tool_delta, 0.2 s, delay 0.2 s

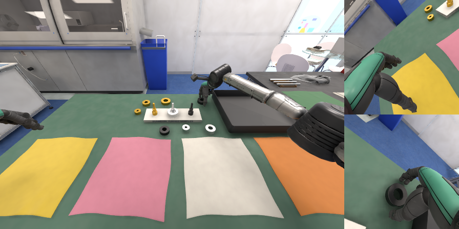R 182 375 564, 0 100 0, 1 0 100, 74, tips 15 2 124, 24 91 126, 6 92 125, -10 41 66, -21 40 59. L -393 246 170, 0 100 0, 0 0 -100, 96, tips 15 12 123, 21 -106 124, 4 -106 125, -13 -107 122, -28 -104 102. Base. Head 0 28. Camera 395, 0 66 75, 100 0 0

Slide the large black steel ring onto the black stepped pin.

R500499503500500500494t500506500i500496500m500495500r500500499l499500500 L500500500 B500500500
